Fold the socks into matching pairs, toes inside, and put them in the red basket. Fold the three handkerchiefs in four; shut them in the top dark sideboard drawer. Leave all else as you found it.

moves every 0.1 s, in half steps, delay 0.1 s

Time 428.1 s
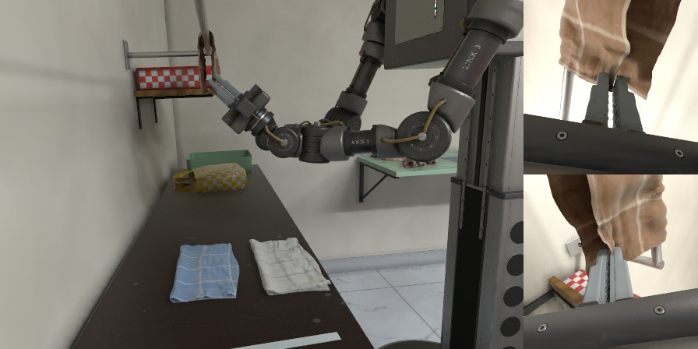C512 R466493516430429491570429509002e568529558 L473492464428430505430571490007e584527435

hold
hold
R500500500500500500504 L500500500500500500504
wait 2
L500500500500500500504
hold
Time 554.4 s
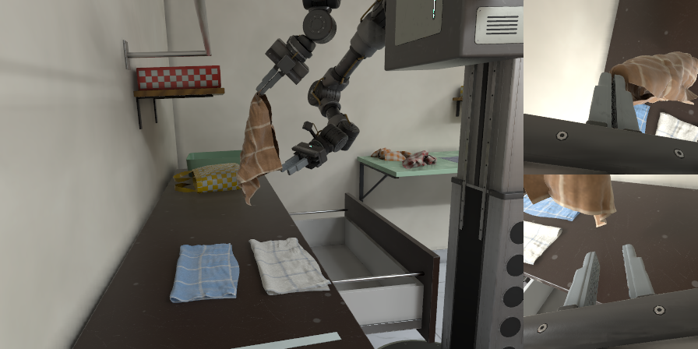C512 R517560524421536451444489582027e563506611 L499500497430567525570571509002e530425428

R535486448483520520500e593588433
R529486445481520520500e594580425
R523488444481520520500e593570417
R515490443483520520500e588560408
R509492445483520520500e581550403
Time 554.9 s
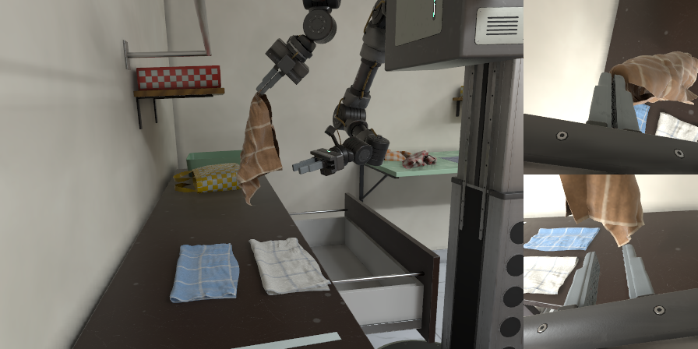C512 R525556510408512463462495593027e589530589 L500500497430567525570571509002e530425428

R502494452486516516500e567538414
R501498464491512511500e551524432
R501498480495506505500e529512463
hold
hold
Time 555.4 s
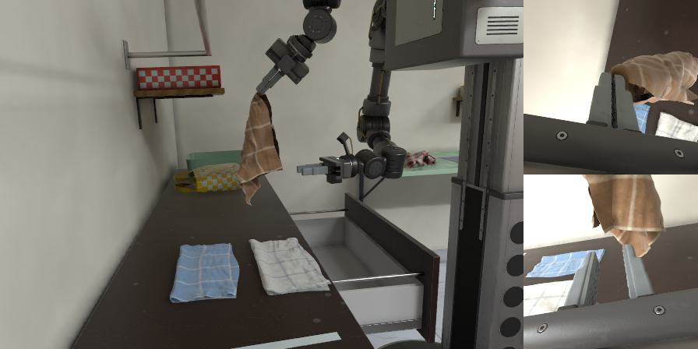C512 R526555500404500473473500596027e600535575 L500500497430566525570571509002e530425428

hold
hold
hold
hold
R500500500
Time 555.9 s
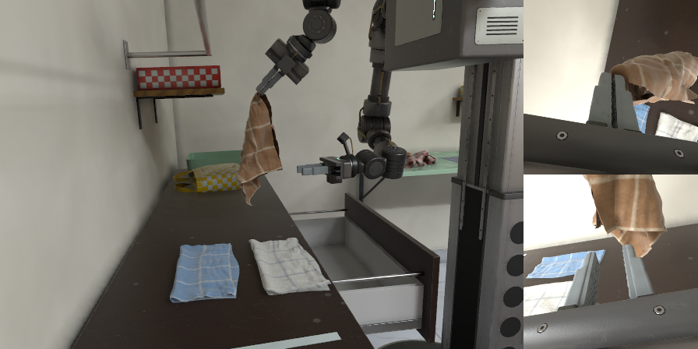C512 R526555501404500473473500596027e600535576 L499500497430567525570571509002e530425428

hold
hold
hold
R500500498500502500493
R494498497500506500500
R491496495502510498500e515506474
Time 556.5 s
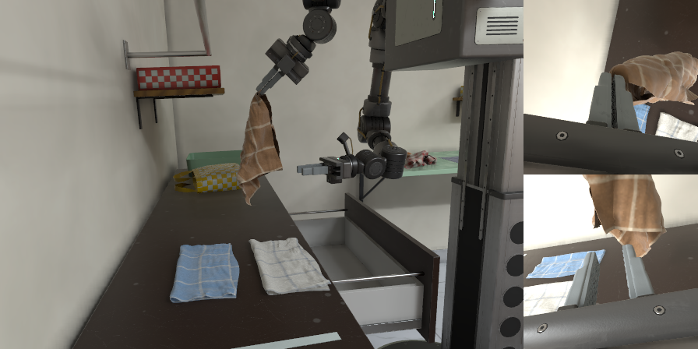C512 R526555500404500474474500596027e600536574 L499500497430567525570571509002e530425428

R483492490504516497493e526508457
R479488487507522495500e534510440
R476486485509524493500e534508426
R477488487509526493500e532504421
R475488487507526495500e531500415
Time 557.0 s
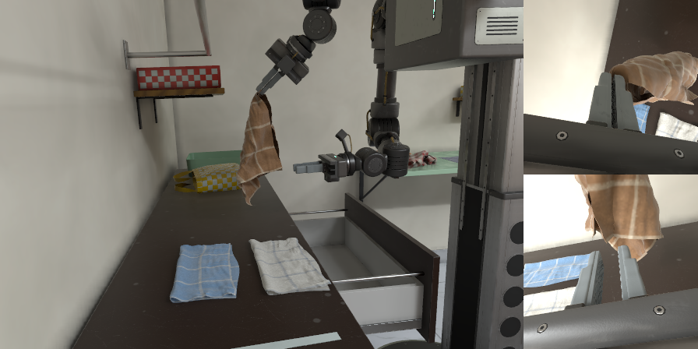C512 R521553498401504490489495599018e607537560 L500500497430566525570571509002e530425428

R477488487507524495500e527498415
R481488490507520495500e521496428
R489492493504514497500e513494447
R494496497502508498500e506496470
R498498500
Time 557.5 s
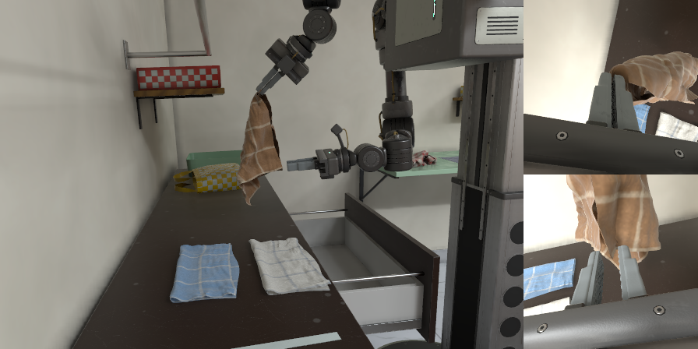C512 R516550495401508506505491599018e611537545 L499500497430566525570571509002e530425428

hold
hold
hold
R492500501500500500495
R484500502e501500494
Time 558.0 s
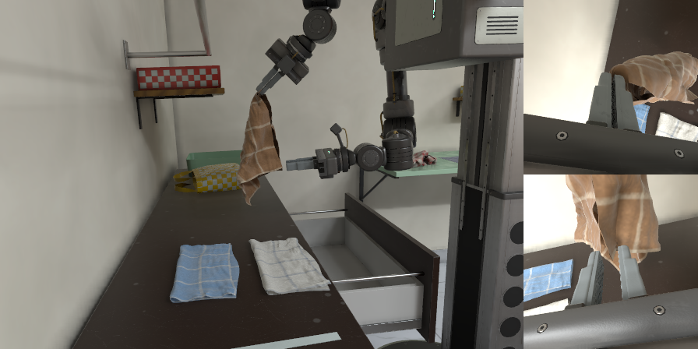C512 R516550495401509507507490599018e611536544 L499500497430567525570571509002e530425428

R479502507e503500494
R483502508e504500499
R485500510e498500504
R485500510
R483500508
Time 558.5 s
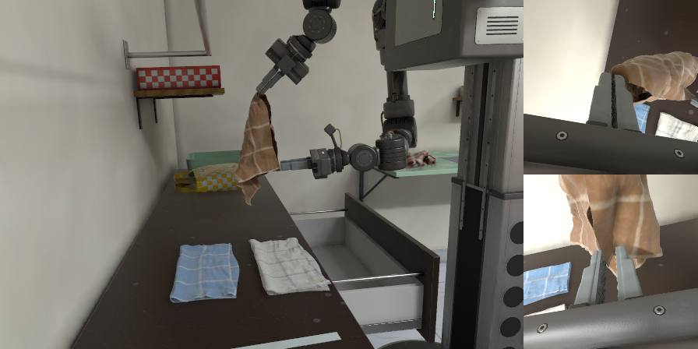C512 R512551497401509508507490599013e611536544 L499500497430566525570571509002e530425428

R481500504
R486500502
hold
hold
hold
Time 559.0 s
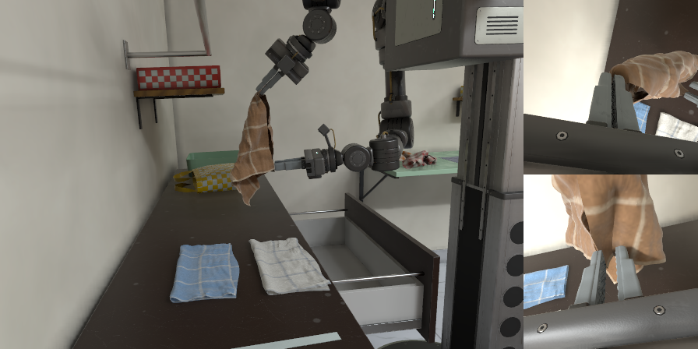C512 R508551498401509507507490599013e609537544 L499500497430567525570571509002e530425428

hold
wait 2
R510500497501500494505
R519502494503500488500
R525502493504498484500
R523502493504498484500
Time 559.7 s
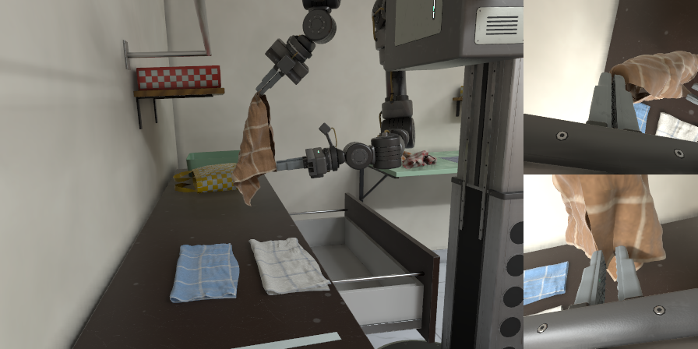C512 R510551498401512507506489599017e611536544 L499500497430567525570571509002e530425428

R523504491504500484500
R521506491504500486500
R513504494
R504500497501500496500
hold
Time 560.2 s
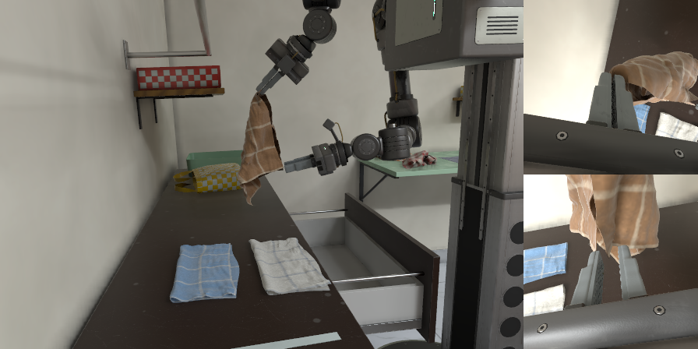C512 R515552496403523507504485599018e615536542 L500500497430566525570571509002e530425428

hold
hold
hold
hold
hold
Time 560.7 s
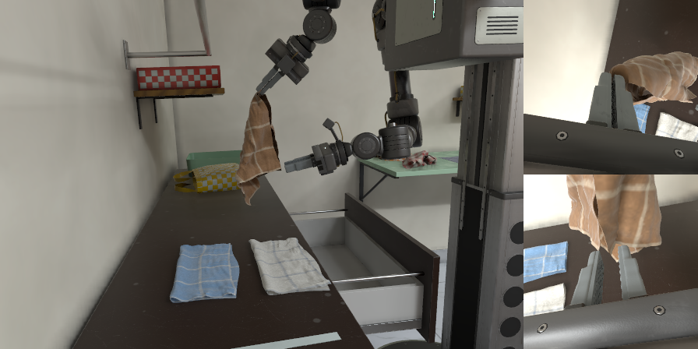C512 R515552495403524507504485599018e615536542 L499500497430567525570571509002e530425428

hold
hold
hold
hold
hold
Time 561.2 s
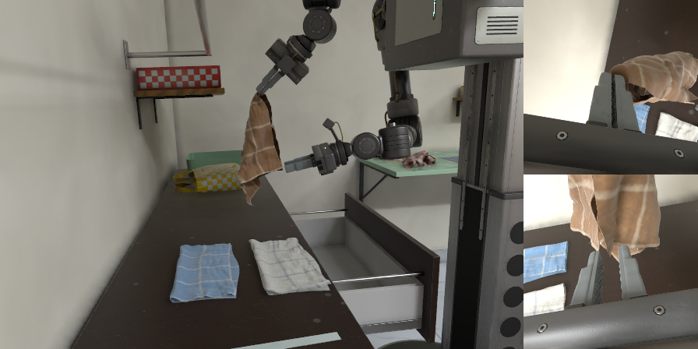C512 R515552495403524507504485599018e615536542 L499500497430567525570571509002e530425428

hold
hold
hold
hold
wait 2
R494500501
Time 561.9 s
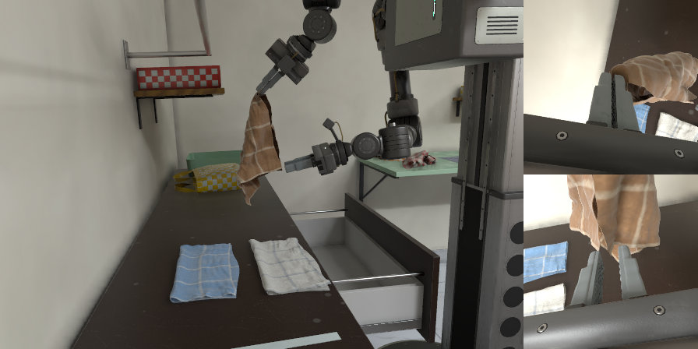C512 R515552495403524507504485599018e615536542 L499500497430567525570571509002e530425428

R486500502
R480502501
R480502501
R488500500
hold
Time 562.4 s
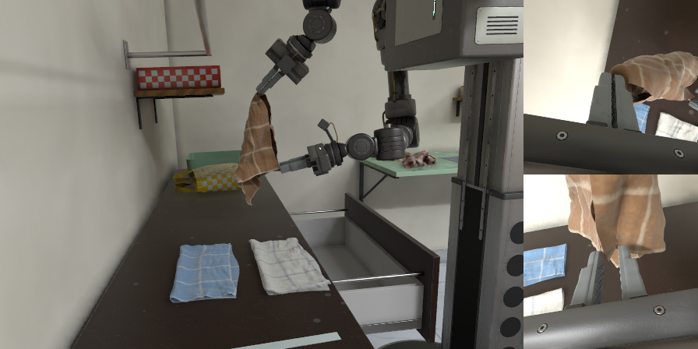C512 R512552496403524507504485599018e612536541 L499500497430567525570571509002e530425428

hold
hold
hold
hold
hold
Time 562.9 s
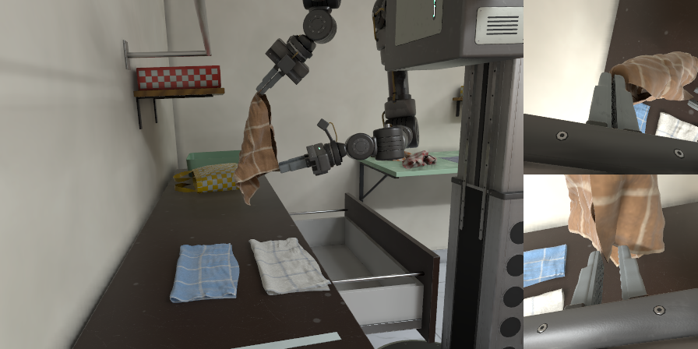C512 R512552496403524507504485599018e612536541 L500500497430566525570571509002e530425428

hold
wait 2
R506506501500500502500
R512514500499500506500
R512522502498500514500
R504524502497500522500
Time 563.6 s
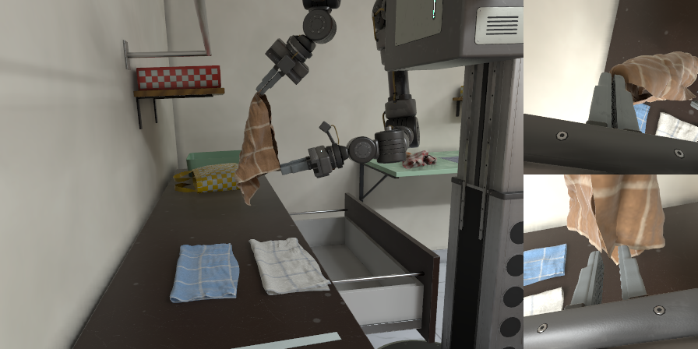C512 R513554496402520507505486599018e613536542 L499500497430567525570571509002e530425428

R498520504497500524500
R491514505497500524500
R483508506497502522500
R475504505498502518500
R480500501
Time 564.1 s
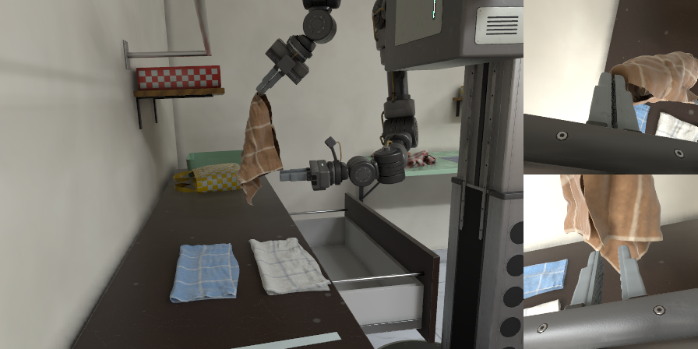C512 R510558497400501508508490599018e610536540 L499500497430567525570571509002e530425428

hold
R500500500
hold
hold
hold
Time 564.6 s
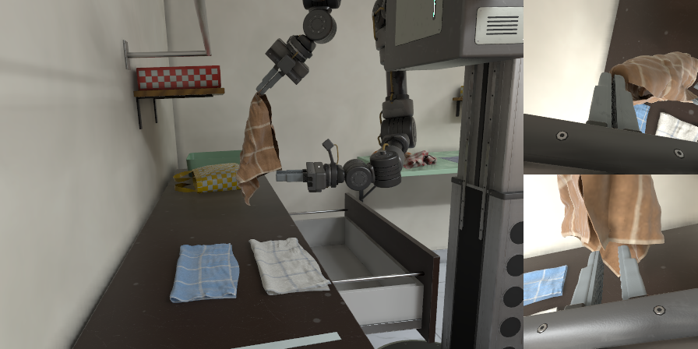C512 R509558497400500508508490599018e609536540 L500500497430566525570571509002e530425428

hold
hold
hold
hold
hold
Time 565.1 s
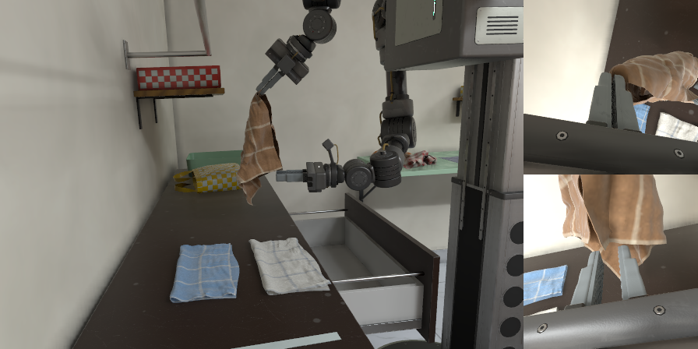C512 R509558497400500508508490599018e609536540 L499500497430567525570571509002e530425428

hold
hold
hold
hold
hold
hold
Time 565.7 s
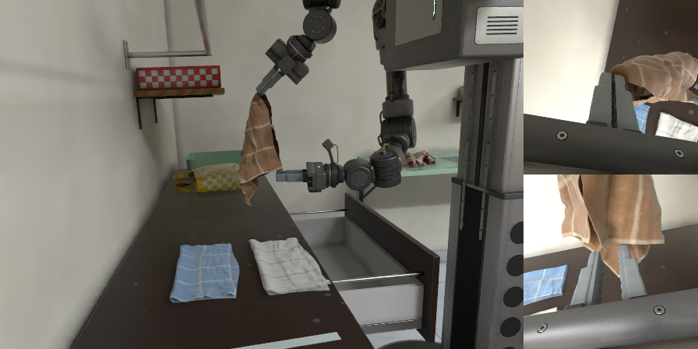C512 R509558497400500508508490599018e609536540 L499500497430566525570571509002e530425428

hold
hold
R500498502500500500495
R502498502
hold
hold
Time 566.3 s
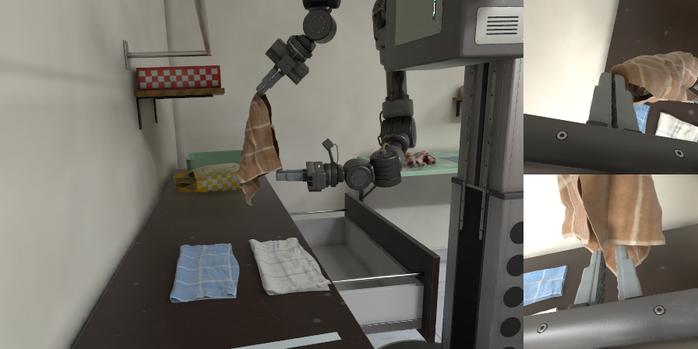C512 R509558497400500508508490599013e609536540 L499500497430567525570571509002e530425428

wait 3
R500494500
R500486500
R500482502
R500482502
R499484504e492502513
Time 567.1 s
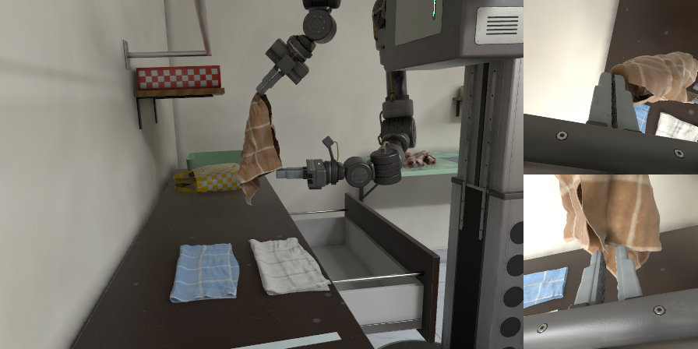C512 R509555497400500508508490599013e609536541 L499500497430566525570571509002e530425428

R498482504e492502513
R498482504
R496482501
R498490502
hold
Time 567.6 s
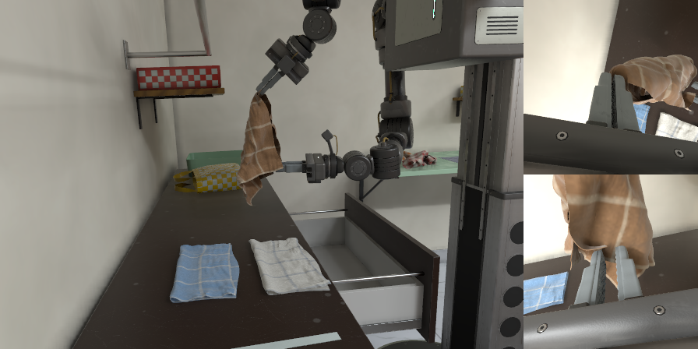C512 R509551498400500508508490599013e608537543 L499500497430567525570571509002e530425428

hold
hold
hold
hold
hold
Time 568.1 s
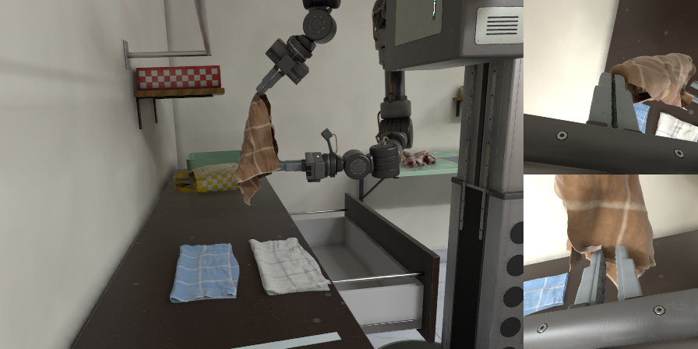C512 R509551498400500508508490599013e608537544 L499500497430567525570571509002e530425428

hold
hold
hold
hold
hold
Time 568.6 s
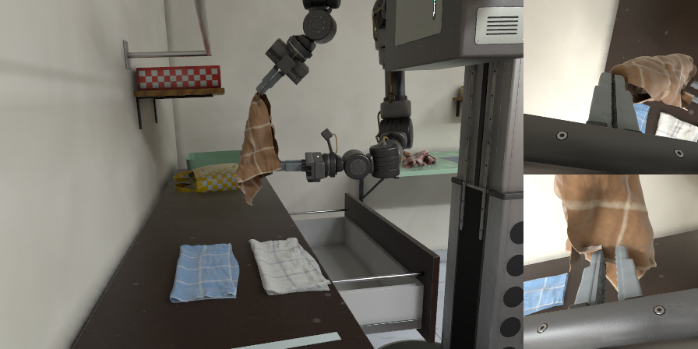C512 R509551498400500508508490599013e608537543 L499500497430566525570571509002e530425428

hold
hold
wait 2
R501502496500500500511
R501504490
R502506486
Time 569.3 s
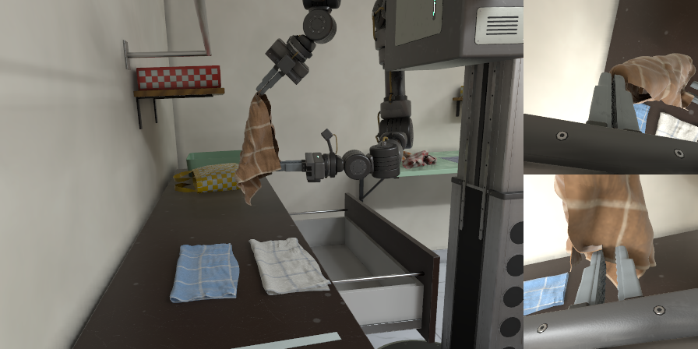C512 R509551497400500508508490599013e608536543 L499500497430567525570571509002e530425428

R502504488
R501502492
hold
R500500500
hold
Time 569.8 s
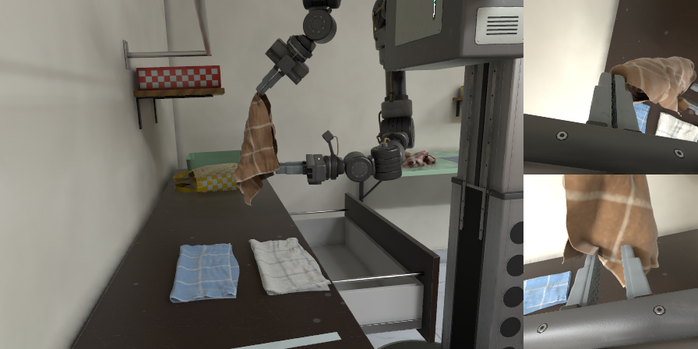C512 R509552496400500508508490599024e608536541 L499500497430566525570571509002e530425428

hold
hold
hold
hold
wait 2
R502506500501500504496
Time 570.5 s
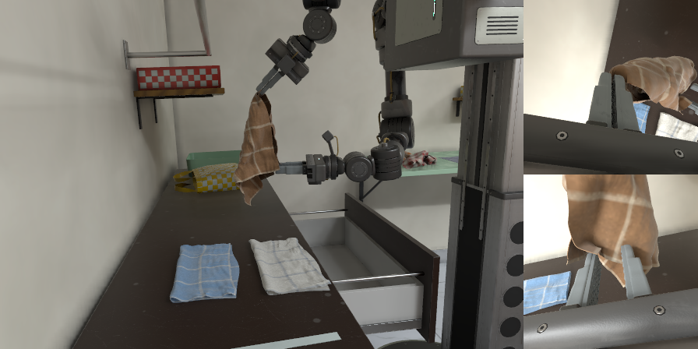C512 R509552496400500508508490599024e608536541 L499500497430566525570571509002e530425428

R502510500503500506500
R502512502503500506500
R502512502503500506500
R502514502503500506500
R502514500505500507500
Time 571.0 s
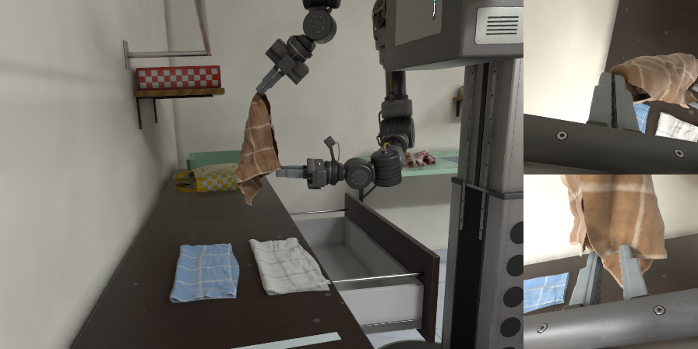C512 R509555496400494508509488599020e608536539 L499500497430567525570571509002e530425428

R502514500505500509500
R502512500505500507500e487498494
R502508502501500504500
hold
hold
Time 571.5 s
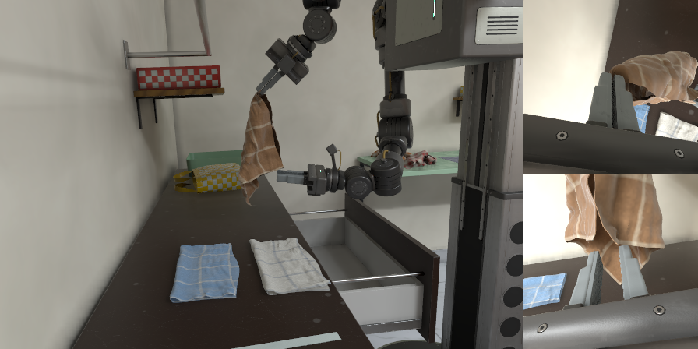C512 R510557496401489508509486599020e606536538 L499500497430567525570571509002e530425428

hold
hold
hold
hold
hold
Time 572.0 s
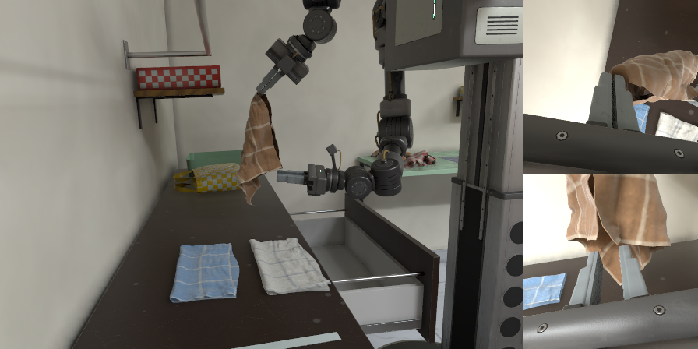C512 R510557496401489508509486599020e606536538 L499500497430566525570571509002e530425428

hold
hold
hold
hold
hold
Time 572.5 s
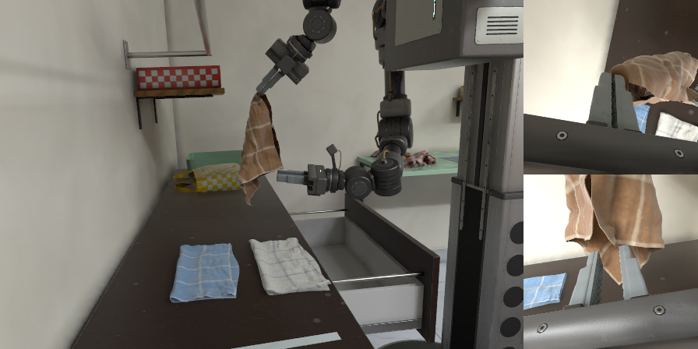C512 R510557496401489508509486599020e606536538 L500500497430566525570571509002e530425428

hold
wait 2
R499500504500500500508
R499500508
R500500512
R502500512
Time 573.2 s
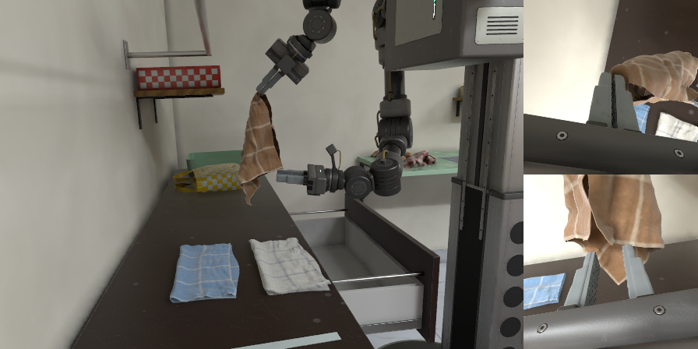C512 R509557498401489508509486599028e606536539 L499500497430566525570571509002e530425428

R501500508
hold
R500498500
hold
hold
R500494500
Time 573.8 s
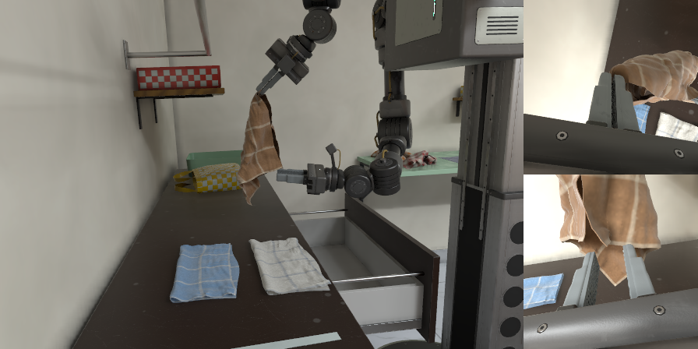C512 R510557499401489508509486599028e606536540 L499500497430566525570571509002e530425428

R500488500
R500484500
R500484500
R500484500
R500484500
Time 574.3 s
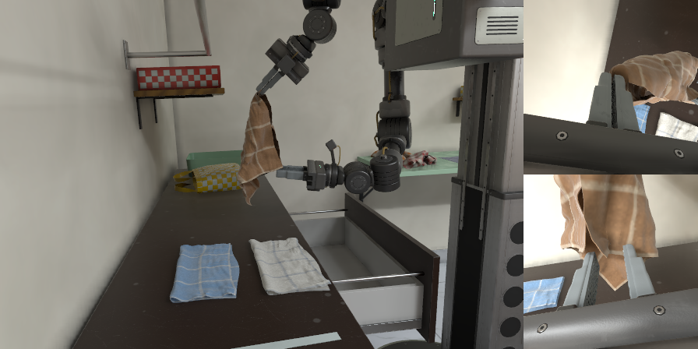C512 R509554499401489508509486599028e606536542 L499500497430566525570571509002e530425428

R500484500e512500503
R500486500e514500500
R500490500e510500499
hold
hold
